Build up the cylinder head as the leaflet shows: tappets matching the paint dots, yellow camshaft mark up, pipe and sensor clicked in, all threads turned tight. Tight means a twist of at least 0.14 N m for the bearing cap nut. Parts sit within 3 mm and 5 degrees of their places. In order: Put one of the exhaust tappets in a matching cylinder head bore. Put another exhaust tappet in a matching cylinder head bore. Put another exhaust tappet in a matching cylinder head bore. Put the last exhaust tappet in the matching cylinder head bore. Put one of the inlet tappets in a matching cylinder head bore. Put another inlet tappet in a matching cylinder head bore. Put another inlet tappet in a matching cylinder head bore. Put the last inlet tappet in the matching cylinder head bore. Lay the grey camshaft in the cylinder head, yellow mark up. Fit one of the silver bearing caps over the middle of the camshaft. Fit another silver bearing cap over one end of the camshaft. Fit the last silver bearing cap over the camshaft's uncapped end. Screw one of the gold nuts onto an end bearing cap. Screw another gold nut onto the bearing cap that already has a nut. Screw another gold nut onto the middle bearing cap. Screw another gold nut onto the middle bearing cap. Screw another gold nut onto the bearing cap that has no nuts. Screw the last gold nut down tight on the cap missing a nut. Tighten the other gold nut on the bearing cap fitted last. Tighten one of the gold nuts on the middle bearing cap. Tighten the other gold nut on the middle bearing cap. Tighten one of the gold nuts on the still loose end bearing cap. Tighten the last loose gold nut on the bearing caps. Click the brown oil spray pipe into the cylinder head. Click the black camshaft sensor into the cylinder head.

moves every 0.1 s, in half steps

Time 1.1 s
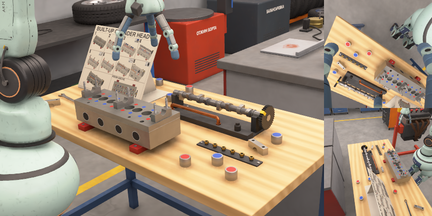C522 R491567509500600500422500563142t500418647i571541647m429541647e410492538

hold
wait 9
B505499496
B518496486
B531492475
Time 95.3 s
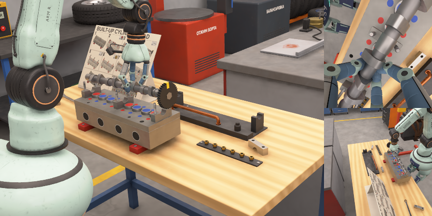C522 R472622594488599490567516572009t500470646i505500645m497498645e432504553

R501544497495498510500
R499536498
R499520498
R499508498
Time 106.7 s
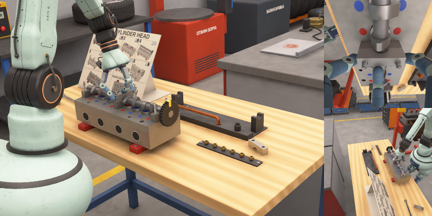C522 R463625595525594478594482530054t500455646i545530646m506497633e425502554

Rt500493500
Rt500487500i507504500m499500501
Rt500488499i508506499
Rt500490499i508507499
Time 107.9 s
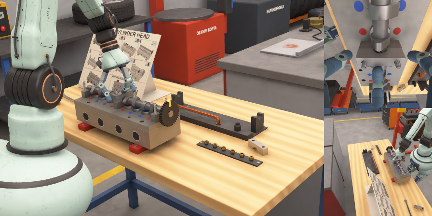C522 R463625595525594478594482530069t500442647i553535646m506496634e425502554

hold
Rm499501501
R500498500m499502501
R500478500
R504456501i501499500m500501500
R528444501500492500500i502498500m501499499
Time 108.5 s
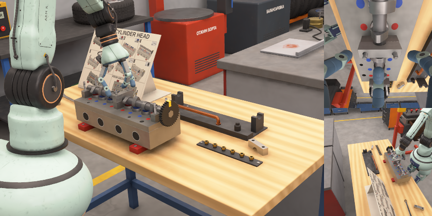C522 R464619595525594478594482530068t500442647i553534646m505498635e423501550

R556444503500484500500i502498500
R587476505498476501500i501498500
R608512505497470499500i501499500
R615528507499468498500
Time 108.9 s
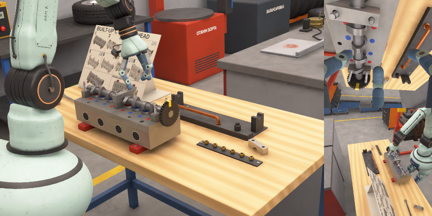C522 R484616596528594483586483548069t500442647i554532646m506497634e426501550

R617530506499468498500
R617530500499466498500
R618530496501466497500
R616530485501466497500
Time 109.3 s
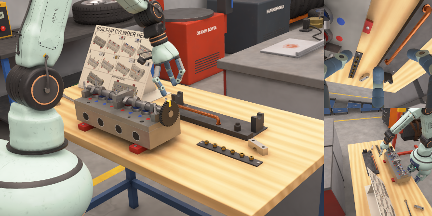C522 R510623596531595490572484568069t500442647i555532646m506497634e438507558

R613530476499464498500
R613532465499464496500
R610532456501464496500
R602532448501464497500
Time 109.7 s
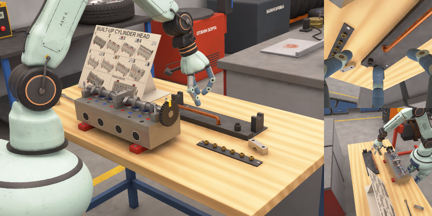C522 R534629588533594499551483584069t500442647i555532646m506497634e451513559

R599532438499466498500
R594530430499466498500
R589530423499466498500
R586530420499468498500
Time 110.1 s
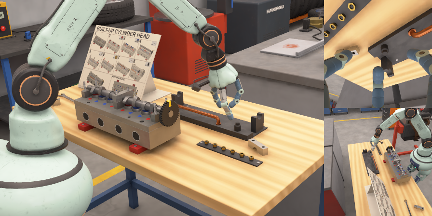C522 R554636572532594506528484595069t500442647i555532646m506497634e466520554

R586530420501468497500
R581528424501470496500
R569526432499472496500
R547530455499480498500
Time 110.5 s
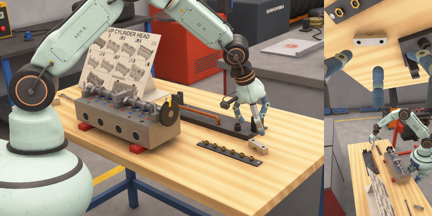C522 R570642557531594513507484598069t500442647i555532646m506497634e480530545

R524532478499490498500
R510522492
R502506499
hold
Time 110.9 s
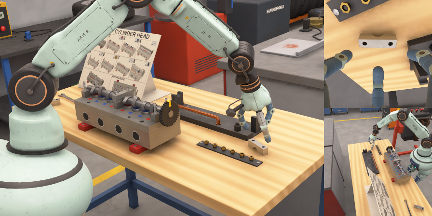C522 R572646555531594514504484599069t500442647i555532646m506497634e483534544

hold
R500524500
R499546498502502499500
R499552498
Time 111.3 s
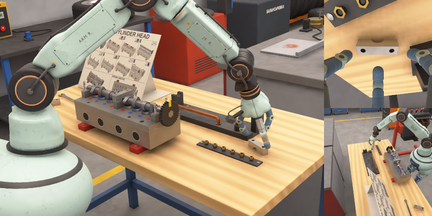C522 R572652555531594514505483598069t500442647i555532646m506497634e485536544

R500544500
R498526501
R500508500
hold
hold
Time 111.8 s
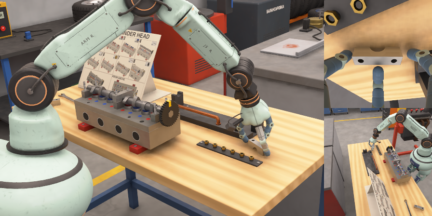C522 R572657555532594514505483598069t500442647i555532646m506497634e488539544

Rt500511500i492495501
hold
Ri492495501
Rt500504500i492495500
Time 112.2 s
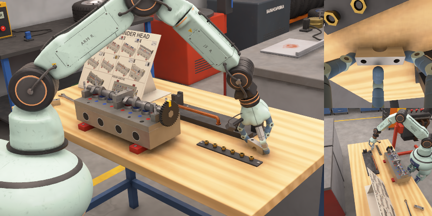C522 R572657555531594514505483598057t500452647i547528647m506497634e487539544

Rt500504500i492494500
Rt500505500
Rt500507499i494495500
Rt500508499
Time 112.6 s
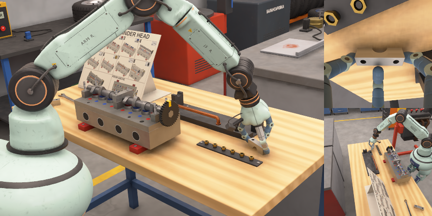C522 R572657555532594514505483598055t500453647i545528647m506497634e487539544

hold
Rt500507499
hold
hold
R498478501
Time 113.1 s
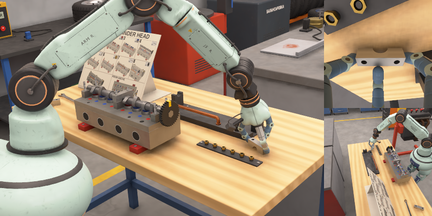C522 R572657555532594514505483598055t500454647i545529648m506497634e487539544

R494454502500506500500
R478436504500530500500
R463432509501556502500
R455444512501570502500
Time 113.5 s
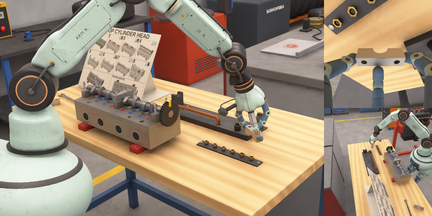C522 R568645556534594508527482595055t500454647i545529648m506497634e479530546

R452466513498572501500
R454476513498572501500
R450474514501580502500
R445474514501586502500
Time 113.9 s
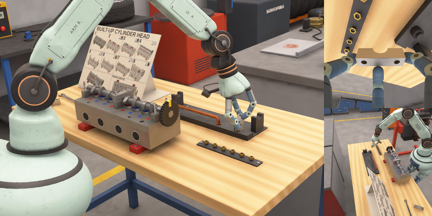C522 R557638558532594489573483566055t500454646i545529648m506497634e470523552

R442472515500592500500
R438468516500600500500
R434466518501608502500
R432466518501610502500
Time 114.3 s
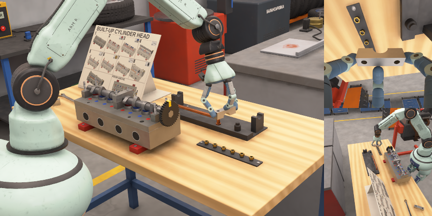C522 R543631561517594470598482498055t500454646i545529648m506497634e465521557

R432466518501610502500
R430466517501610502500
R431466516501610502500
R431466516501610502500
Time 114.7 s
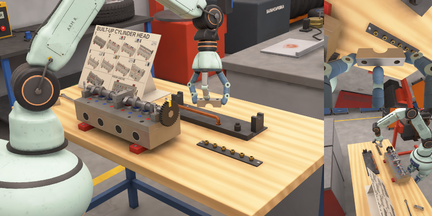C522 R528623564490594467565481427055t500454646i545529648m506497634e463520558

R431466515503610503500
R431466515503610503500
R431464515501610502500
R428466513501608502500
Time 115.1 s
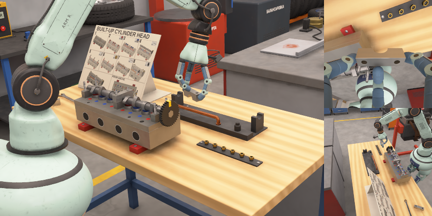C522 R512616568470594485490482402055t500454646i545529648m506497634e458514553

R428466513503610501500
R428464513503610501500
R432474512501606502500
R438492512501594502500
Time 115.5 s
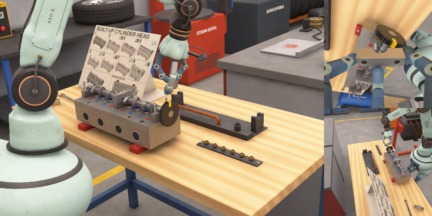C522 R496609571469594512421482441055t500454646i545529648m506497634e442505546

R454512508501570502500
R476530504501536502500
R494528502501512502500
R501514502
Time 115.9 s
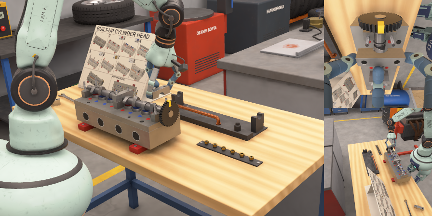C522 R490613573474594522406481470055t500454646i545529648m506497634e437503545

hold
hold
hold
R502516495499498498500
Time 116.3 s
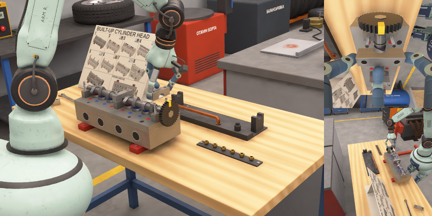C522 R490614573474594522406481470055t500454646i545529648m506497634e437503545

R504534492501498496500
R502542495501500496500
R499544498
R500534500
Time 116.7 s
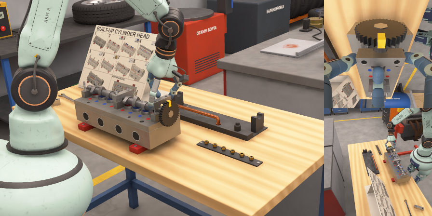C522 R491622572476595522406484470055t500454646i545529648m506497634e441504546

R500524500
hold
R500502500
hold
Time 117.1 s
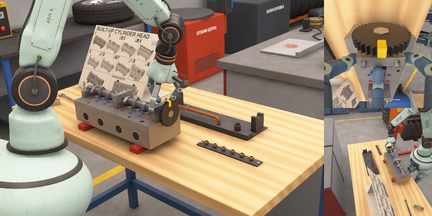C522 R491626572476595522406484470055t500454646i545529648m506497633e443505546

hold
Rt500487500i509505499
Rt500488500
Rt500488500i509505499
Rt500493499i505503499
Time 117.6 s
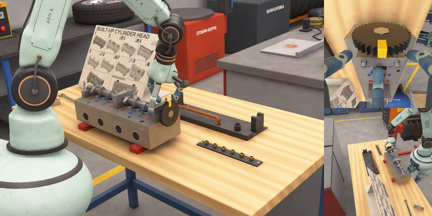C522 R491626572477595522406484470070t500441647i554534647m506497633e443505546

Rt500498499i501501500
Rt500501500i499499501
hold
Ri500498500
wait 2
R500478500
